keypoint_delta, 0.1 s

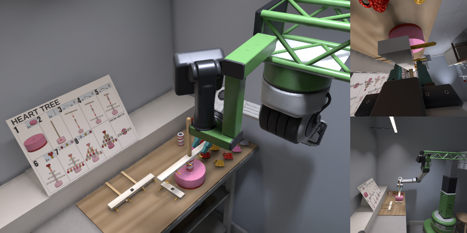R 61 830 949, -52 67 -53, 72 0 -69, 38. Base. Camera 962, -3 58 81, 100 4 0

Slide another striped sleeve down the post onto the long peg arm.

R506492506500501500500501500
